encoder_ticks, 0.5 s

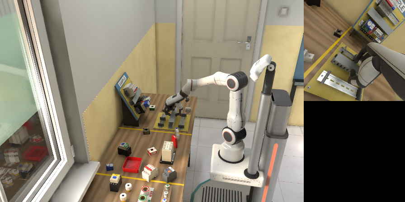R joints 40 -2 121 26 43 -79, 497 -248 60, -2 -4 -100, 100 2 -2, 17, tips 25 39 155, 24 92 157, 9 64 89, -14 60 80, -31 60 72. Torso joints 329. Camera 184 1550 1215, 22 -84 -49, -97 -24 -3
2505,2029,3429,2344,2534,1149,17,25,39,155,24,92,157,9,64,89,-14,60,80,-31,60,72,329

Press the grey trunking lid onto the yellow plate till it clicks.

2504,2031,3434,2352,2522,1141,3,26,57,147,28,75,150,9,64,89,-15,61,80,-30,59,73,329
